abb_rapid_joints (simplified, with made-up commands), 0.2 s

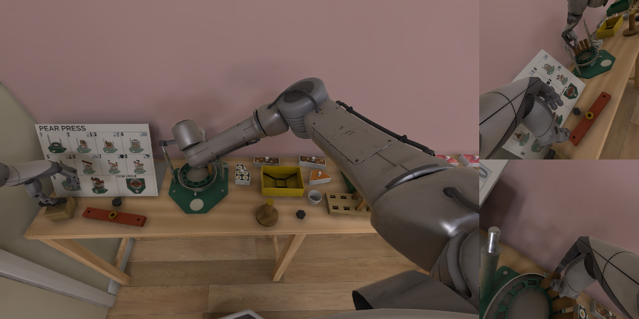R joints 79 23 -104 80 39 -66 114, 746 -8 985, 7 -1 -100, 96 -27 7, 5, tips 16 34 134, 17 62 136, 7 49 68, -12 47 60. L joints 54 84 -73 108 94 -31 -13, 607 402 1057, 0 0 -100, -72 70 0, 48, tips 13 -18 134, 24 -83 136, 6 -83 135, -11 -84 131. Torso joints 900. Base. Head -15 48. Camera 133 -17 1597, 64 -18 -75, -26 -97 0
T_ROB_R: MoveAbsJ [78.6,22.7,-103.8,79.7,39.4,-65.7,114.0], v10, fine, tool0;
T_ROB_R: g_MoveTo 4.9;
T_ROB_R: Set_thumb [15.9,34.4,133.6];
T_ROB_R: Set_index [17.2,62.4,135.5];
T_ROB_R: Set_middle [7.2,48.6,68.1];
T_ROB_R: Set_ring [-11.5,47.0,60.0];
T_ROB_L: MoveAbsJ [53.7,83.8,-73.3,107.9,93.6,-30.9,-12.9], v10, fine, tool0;
T_ROB_L: g_MoveTo 48.3;
T_ROB_L: Set_thumb [13.3,-18.4,134.0];
T_ROB_L: Set_index [24.5,-82.8,135.7];
T_ROB_L: Set_middle [6.3,-83.1,135.0];
T_ROB_L: Set_ring [-11.2,-83.8,131.3];
Set_torso [900.0];
Set_base [0.0,0.0,0.0];
Set_head [-15.1,48.1];

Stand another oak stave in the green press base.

T_ROB_R: MoveAbsJ [80.5,24.1,-103.2,82.3,40.9,-66.9,113.8], v150, fine, tool0;
T_ROB_R: g_MoveTo 19.2;
T_ROB_R: Set_thumb [13.9,24.4,133.6];
T_ROB_R: Set_index [16.2,75.4,134.5];
T_ROB_R: Set_middle [7.2,46.6,75.1];
T_ROB_R: Set_ring [-10.5,44.0,67.0];
T_ROB_L: MoveAbsJ [53.6,83.8,-73.3,107.9,93.5,-30.7,-12.8], v10, fine, tool0;
T_ROB_L: g_MoveTo 48.4;
T_ROB_L: Set_thumb [13.4,-18.0,133.6];
T_ROB_L: Set_index [24.4,-82.7,135.8];
T_ROB_L: Set_middle [6.3,-83.3,135.0];
T_ROB_L: Set_ring [-11.3,-84.4,131.3];
Set_torso [901.6];
Set_base [-0.2,-0.1,0.0];
Set_head [-14.9,48.0];
